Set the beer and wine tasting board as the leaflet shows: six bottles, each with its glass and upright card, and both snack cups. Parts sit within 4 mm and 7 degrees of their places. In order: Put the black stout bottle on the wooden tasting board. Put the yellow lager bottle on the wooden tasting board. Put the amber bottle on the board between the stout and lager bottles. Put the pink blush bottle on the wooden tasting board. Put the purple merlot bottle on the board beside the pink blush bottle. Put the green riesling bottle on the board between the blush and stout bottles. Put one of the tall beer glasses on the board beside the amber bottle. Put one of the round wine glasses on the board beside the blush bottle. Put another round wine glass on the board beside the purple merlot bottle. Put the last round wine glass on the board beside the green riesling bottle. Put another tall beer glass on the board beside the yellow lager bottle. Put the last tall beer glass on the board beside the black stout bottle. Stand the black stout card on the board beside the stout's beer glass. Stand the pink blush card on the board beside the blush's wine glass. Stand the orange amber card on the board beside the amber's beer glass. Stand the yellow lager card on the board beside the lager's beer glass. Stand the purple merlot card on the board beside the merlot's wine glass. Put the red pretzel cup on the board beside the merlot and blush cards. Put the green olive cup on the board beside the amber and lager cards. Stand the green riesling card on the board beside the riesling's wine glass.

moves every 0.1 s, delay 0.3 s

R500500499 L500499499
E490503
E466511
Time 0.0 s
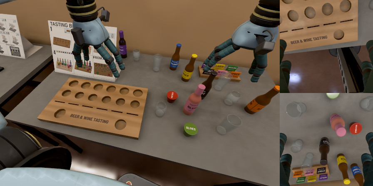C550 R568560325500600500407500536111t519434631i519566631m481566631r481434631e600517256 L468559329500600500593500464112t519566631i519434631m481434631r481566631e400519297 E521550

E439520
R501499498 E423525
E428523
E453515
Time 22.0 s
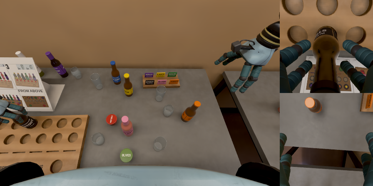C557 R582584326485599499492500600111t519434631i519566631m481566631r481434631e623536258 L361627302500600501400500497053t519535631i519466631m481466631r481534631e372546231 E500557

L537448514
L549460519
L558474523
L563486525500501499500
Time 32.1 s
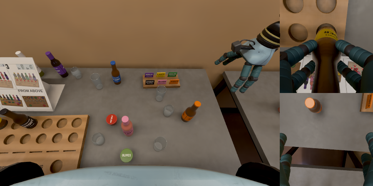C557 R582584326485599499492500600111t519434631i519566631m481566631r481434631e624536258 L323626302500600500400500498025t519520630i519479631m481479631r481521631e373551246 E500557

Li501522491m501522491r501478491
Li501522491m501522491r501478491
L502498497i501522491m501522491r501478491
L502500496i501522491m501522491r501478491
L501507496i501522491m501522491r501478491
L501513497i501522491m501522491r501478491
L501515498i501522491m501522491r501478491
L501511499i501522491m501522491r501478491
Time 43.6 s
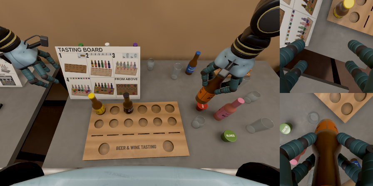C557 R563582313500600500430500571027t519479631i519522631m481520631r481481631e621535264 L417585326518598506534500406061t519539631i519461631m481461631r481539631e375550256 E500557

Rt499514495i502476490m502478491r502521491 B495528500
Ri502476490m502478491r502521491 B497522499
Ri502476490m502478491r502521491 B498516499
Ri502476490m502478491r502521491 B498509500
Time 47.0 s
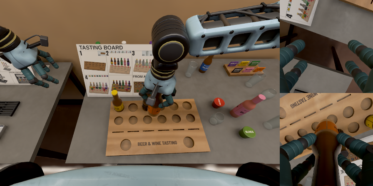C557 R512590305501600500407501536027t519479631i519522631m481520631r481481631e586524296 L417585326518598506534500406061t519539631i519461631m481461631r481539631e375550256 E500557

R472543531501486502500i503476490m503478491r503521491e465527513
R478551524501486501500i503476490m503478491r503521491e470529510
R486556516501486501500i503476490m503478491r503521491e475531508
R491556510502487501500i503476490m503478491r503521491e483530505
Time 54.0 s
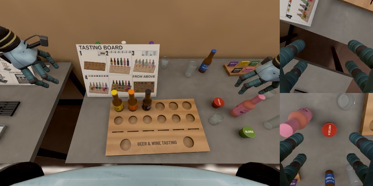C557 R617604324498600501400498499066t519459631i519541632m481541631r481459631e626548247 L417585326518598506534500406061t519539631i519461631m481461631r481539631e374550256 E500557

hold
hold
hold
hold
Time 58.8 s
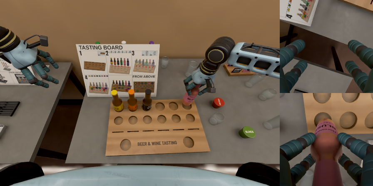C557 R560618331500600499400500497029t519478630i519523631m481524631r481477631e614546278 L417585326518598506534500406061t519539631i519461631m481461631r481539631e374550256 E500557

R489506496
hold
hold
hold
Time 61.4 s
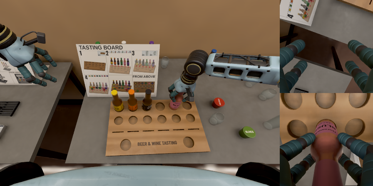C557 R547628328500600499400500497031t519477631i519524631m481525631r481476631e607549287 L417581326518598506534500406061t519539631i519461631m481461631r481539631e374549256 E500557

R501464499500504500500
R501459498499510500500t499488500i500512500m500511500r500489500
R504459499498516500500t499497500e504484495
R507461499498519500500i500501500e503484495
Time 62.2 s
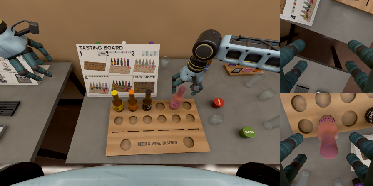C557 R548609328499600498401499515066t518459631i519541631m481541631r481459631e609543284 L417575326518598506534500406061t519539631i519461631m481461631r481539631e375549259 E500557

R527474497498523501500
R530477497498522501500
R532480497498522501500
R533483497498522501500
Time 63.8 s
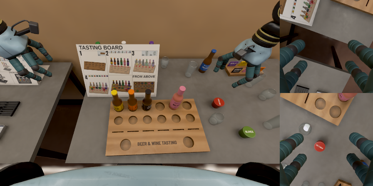C557 R582585326490599495451499587065t518459631i519541631m481541631r481459631e623542262 L417575326518598506534500406061t519539631i519461631m481461631r481539631e375549259 E500557

B503498500
B510493500
B521487500
B532480500
B541474500
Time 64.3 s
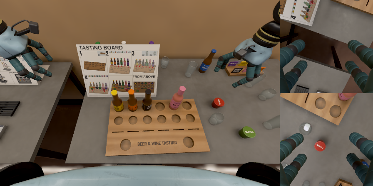C557 R582585327490599495451499587065t518459631i519541631m481541631r481459631e623542262 L417575326518598506534500406061t519539631i519461631m481461631r481539631e375549259 E500557

B548470499
B551468499
B551468500
B548470500
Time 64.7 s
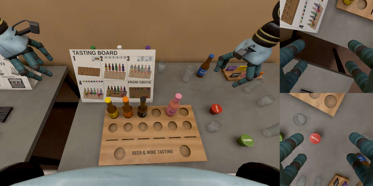C557 R582585327490599495451499587065t518459631i519541631m481541631r481459631e624542263 L417575327518598506534500406061t519539631i519461631m481461631r481539631e376549261 E500557

B543473500
B536477500
B527483500
B516490500
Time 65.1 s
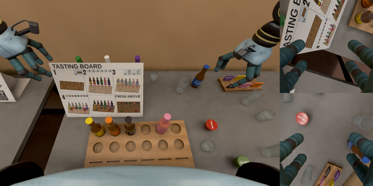C557 R582585326490599495451499587065t518459631i519541631m481541631r481459631e622541261 L417575326518598506534499406061t519539631i519461631m481461631r481539631e374549258 E500557

R497498496
hold
hold
hold
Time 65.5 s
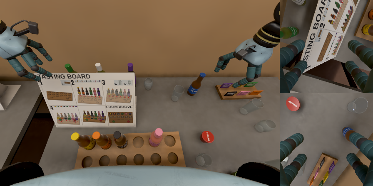C557 R582585326489599495451499587065t518459631i519541631m481541631r481459631e622541260 L417575325518598506534500406061t519539631i519461631m481461631r481539631e374549257 E500557

hold
hold
hold
hold
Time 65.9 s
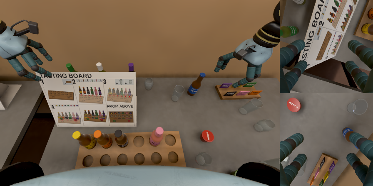C557 R582584327490599495451499587065t518459631i519541631m481541631r481459631e623542262 L417575326518598506534500406061t519539631i519461631m481461631r481539631e375549260 E500557

hold
hold
hold
hold
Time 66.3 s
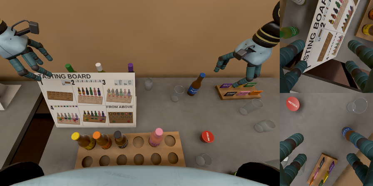C557 R582585326490599495451499587065t518459631i519541631m481541631r481459631e623542261 L417575326518598506534500406061t519539631i519461631m481461631r481539631e375549259 E500557

hold
L511501505500497500500t500502500i500498500m500498500r500502500
L522504512500494500500
L537507521500491500500
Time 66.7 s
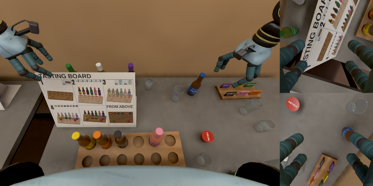C557 R582585326490599495451499587065t518459631i519541631m481541631r481459631e623542261 L417575326518598506534500406061t519539631i519461631m481461631r481539631e375549259 E500557

L548509528500488500500
L555510532501486500500
L558510533501485500500
L558510533501485500500
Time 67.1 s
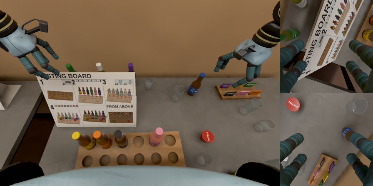C557 R582585326490599495451499587065t518459631i519541631m481541631r481459631e623542262 L423576330518598507539499408064t519540631i519460631m481459631r481540631e377550265 E500557

L558510533501485499500
L558510533502485499500e541501541
L558511534502485499500
L558512534502485500500
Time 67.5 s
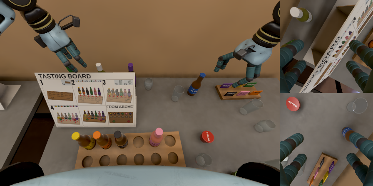C557 R582585326490599495451499587065t518459631i519541631m481541631r481459631e623542261 L439579340516598509552499414065t519541631i519460631m481459631r481541631e387553281 E500557

L558515533502485500500
L556519532502485500500
L554525531502484500500
L548533528502485499500
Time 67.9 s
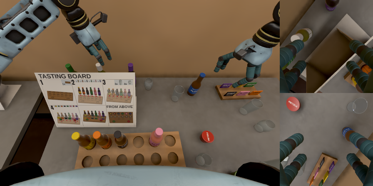C557 R582585326490599495451499587065t518459631i519541631m481541631r481459631e623542261 L459583352515598512566499425065t519541631i519460631m481459631r481541631e402554295 E500557

L540541523502485499500
L527543515502488500500
L514539508502490500500e517513502
L505526503
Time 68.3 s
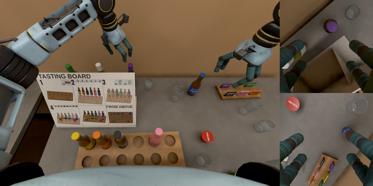C557 R582585326490599495451499587065t518459631i519541631m481541631r481459631e622542261 L479592364512598514579499439065t519541631i519460631m481459631r481541631e420555303 E500557

hold
hold
hold
hold
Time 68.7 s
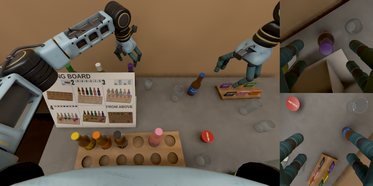C557 R582585326490599495451499587065t518459631i519541631m481541631r481459631e622542261 L487605369510598517586500449065t519541631i519460631m481459631r481541631e428559305 E500557

hold
hold
L498499499
L497499499
hold
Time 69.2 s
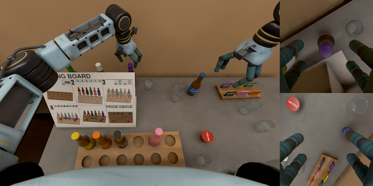C557 R582585326490599495451499587065t518459631i519541631m481541631r481459631e622542261 L487606369510598517586500450065t519541631i519460631m481459631r481541631e427560305 E500557

hold
hold
L499510498t500495500i500505500m500505500r500495500
L499521497
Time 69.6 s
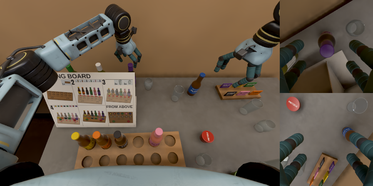C557 R582585326490599495451499587065t518459631i519541631m481541631r481459631e622542261 L486606369510598518586500450065t519541631i519460631m481459631r481541631e427560305 E500557

L499534497499500500500t500495500i500505500m500505500r500495500
L499540498t500495500i500505500m500505500r500495500
L499544498t500495500i500505500m500505500r500495500
L499544498t500495500i500505500m500505500r500495500
L498539498t500495500i500505500m500505500r500495500
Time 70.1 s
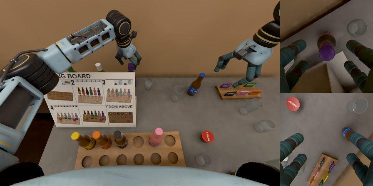C557 R582585326490599495451499587065t518459631i519541631m481541631r481459631e622542261 L486612369510598517586500450057t519536631i519463631m481463631r481537631e427562304 E500557

L498531498t500495500i500505500m500505500r500495500
L499519499t500495500i500505500m500505500r500495500
Lt500495500i500505500m500505500r500495500
Lt500495500i500505500m500505500r500495500
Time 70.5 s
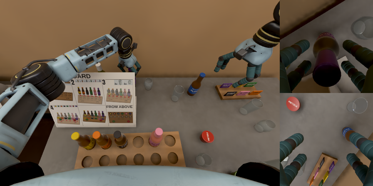C557 R582585326490599495451499587065t518459631i519541631m481541631r481459631e622542261 L486627368510598516586500450046t519531631i519469631m481468631r481532631e429569303 E500557

Lt500501500i500505500m500505500r500495500
Lt500501500i500501500m500505500r500495500
Lt500497499i500505499m500504499r500496499
Lt500490498i500512497m500511497r500488497
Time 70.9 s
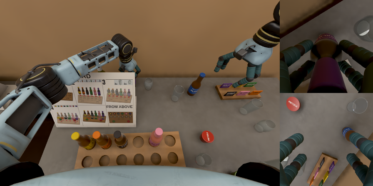C557 R582585326490599495451499587065t518459631i519541631m481541631r481459631e622542261 L486631369510598516586500450036t519525631i519473631m481473631r481526631e430571302 E500557

Lt500487497i500517495m500516495r500483495
L499493498500502500500r500483495e500494502
L499480498500506500500e496489502
L503463496501512500500i500518494m500517494r500484494e495483504
L510447492501518499500t499488496i500519493m500519493r500481493e497479506
L520441485500521500500t499487495i500521492m500521492r500479492e503477506
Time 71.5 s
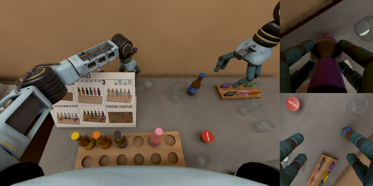C557 R582585326490599495451499587065t518459631i519541631m481541631r481459631e622542261 L486631368510598516586500449032t519523631i519476631m481476631r481524631e430571302 E500557

L532444478500523500500t499486495i500522492m500522492r500478492e511478507
L543455472500524500500e520483507
L551470468500524500500e526490505
L556482464500524500500e531494504
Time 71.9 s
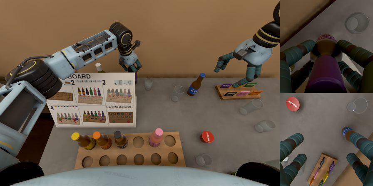C557 R582585326490599495451499587065t518459631i519541631m481541631r481459631e623542261 L489617366513598515576500435030t519522630i519476631m481476631r481523631e428565303 E500557

L557493461499524500500e532498501
L555498457499524499500e531500500
L551501453500524499500e529503499
L546502447500524499500e524504498
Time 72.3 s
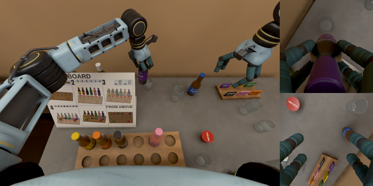C557 R582585326490599495451499587065t518459631i519541631m481541631r481459631e622542261 L506606357516598511555501417030t519522630i519476631m481476631r481523631e435560305 E500557

L539502442500524500500e520506497
L531503438500524500500e514507497
L523503434500524500500e508508497
L516503432500523499500e505508498
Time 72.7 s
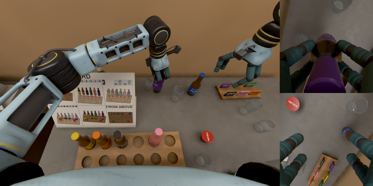C557 R582585326490599495451499587065t518459631i519541631m481541631r481459631e622542261 L524606342518598506530500405030t519522630i519476631m481476631r481523631e444561305 E500557

L509503430499523500500e502508498
L503505430499523500500e501509498
L500507429499524500500e503510497
L499513432499524500500e504512496
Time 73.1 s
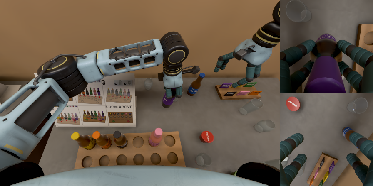C557 R582585326490599495451499587065t518459631i519541631m481541631r481459631e622542261 L533608320519598502502501400030t519522630i519476631m481476631r481523631e448563304 E500557

L499521436499524500500e507513495
L499528448499521500500
L499531465499516500500
L499526481499510500500
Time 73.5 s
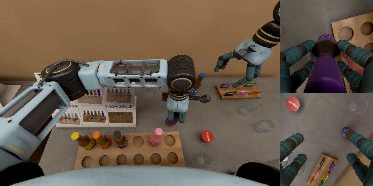C557 R582585326490599495451499587065t518459631i519541631m481541631r481459631e622542261 L535610297519598496475501403030t519522630i519476631m481476631r481523631e448566304 E500557

L498515492
hold
hold
hold
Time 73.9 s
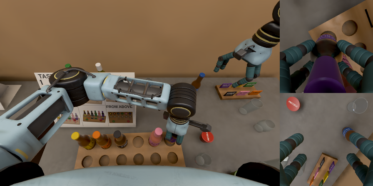C557 R582585326490599495451499587065t518459631i519541631m481541631r481459631e622542262 L535621283517598492456500410030t519522630i519477631m481476631r481523631e450571302 E500557

L498499499501500501500
L498500499
L498506499
L498513499501500500500
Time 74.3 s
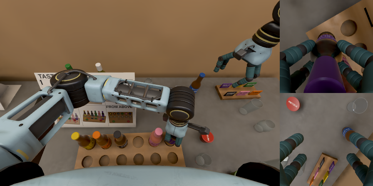C557 R582585326490599495451499587065t518459631i519541631m481541631r481459631e622542261 L535622283517598491454500411030t519522630i519477631m481476631r481523631e450572302 E500557

L498515499
L498513499
hold
hold
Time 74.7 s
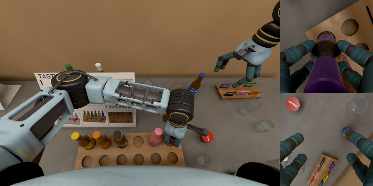C557 R582585326490599495451499587065t518459631i519541631m481541631r481459631e622542261 L535625283517598492454501411029t519522630i519476631m481476631r481523631e450573301 E500557

L498500499
hold
L499500499t500488497
hold
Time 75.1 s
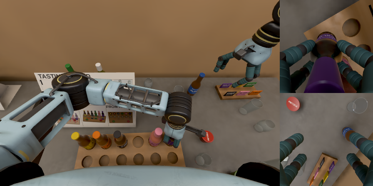C557 R582585326490599495451499587065t518459631i519541631m481541631r481459631e622542262 L534628283517598492454501411029t519522630i519477631m481476631r481523631e450574301 E500557

Lt500494499i500511497m500512497r500489497
Lt499500500i500499500m500499500r500499500
Lt500502500i500498500m500497500r500502500
L499499499t500504500i500496500m500496500r500504500
L499492499t500511500i500490500m500490500r500511500
L500480499t499520500i500481500m500482499r500519499
L499464499500502501500t499515500i500485500m500486500r500515500
L498450500500504501500t500508500i500492500m500492500r500508500
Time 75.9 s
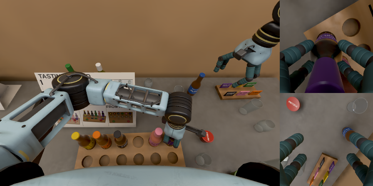C557 R582585326490599495451499587065t518459631i519541631m481541631r481459631e622542262 L534628283517598492454501411034t519525630i519474631m481474631r481526631e450574301 E500557

L494440502501507501500t500501500e504472508
L489436505501510501500e499468509
L480439511501511502500
L471444518501512502500
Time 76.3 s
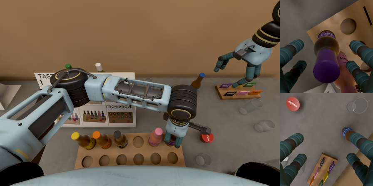C557 R582585326490599495451499587065t518459631i519541631m481541631r481459631e622542261 L534620283516598492453501412066t518541631i519459631m481460631r481540631e451570302 E500557

L461453524501512502500
L453463529501512502500e462478505
L448474532501512503500e453477503
Re500501501 L445483535501511503500e451483499
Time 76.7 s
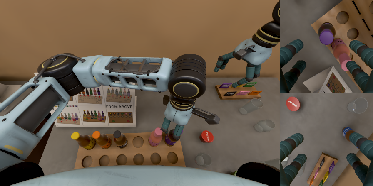C557 R582585326490599495451499587065t518459631i519541631m481541631r481459631e622542262 L529597287514599492443501418066t519541631i519459631m481459631r481541631e448560305 E500557

L443490536501511503500e450483495
Re500497501 L442494537501512502500e448484492
L442497536501512502500e451488488
L442497536501512502500
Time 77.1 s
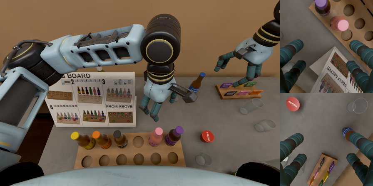C557 R582584326490599495451499587065t518459631i519541631m481541631r481459631e622541261 L513586297511599492432501427066t519541631i519459631m481459631r481541631e434553306 E500557

L441498536501511502500
L441497537501511502500e462494483
L441498537502511502500e464490481
L441498537502512502500e469491482
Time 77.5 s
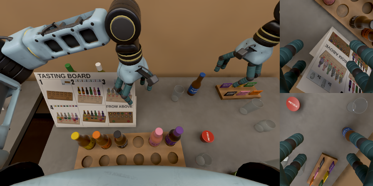C557 R582584326490599495451499587065t518459631i519541631m481541631r481459631e622542261 L494585310508599492423501437066t519541631i519459631m481459631r481541631e416549303 E500557

L441498537502512502500e472494482
L441498537502512502500
L442498537502511502500
L442498537502511502500
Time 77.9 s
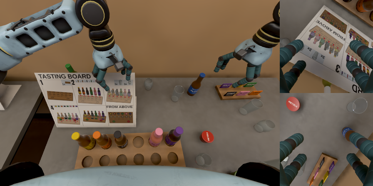C557 R582585326490599495451499587065t518459631i519541631m481541631r481459631e622542261 L475585323505600492415501447066t519541631i519459631m481459631r481541631e404548296 E500557

L441498536502511502500
L441499536503512502500
L441499536503512502500
L441499537503512501500
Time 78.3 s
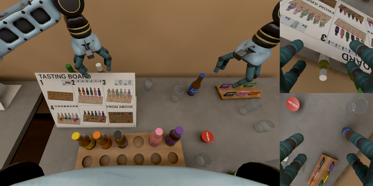C557 R582585326490599495451499587065t518459631i519541631m481541631r481459631e623542261 L456584335503600493409500459066t519541631i519459631m481459631r481541631e397547291 E500557

L441500537503511501500
L442504536503511501500
Re499501502 L443511535503511502500e505497505
L445520534503512502500e508499507
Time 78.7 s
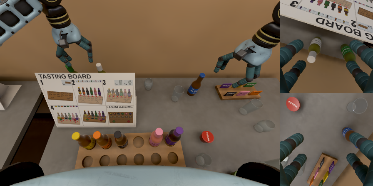C557 R582585326490599495451499587065t518459631i519541631m481541631r481459631e623542261 L439584346502600495404500471066t519541631i519459631m481459631r481541631e394547289 E500557

L451531530503512502500
L459543525503512502500
L470548517503510502500
L482546509503508501500
